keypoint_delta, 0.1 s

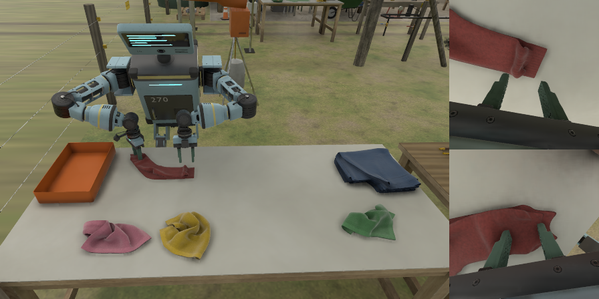R -454 915 1213, 0 100 -1, -64 1 77, 44. L -175 849 1092, 3 96 -26, 100 -1 9, 50. Base. Camera 931, 1 58 81, 100 -1 0

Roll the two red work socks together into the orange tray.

R500503501500500500500500500 L500500500500501500500501500 B500500500
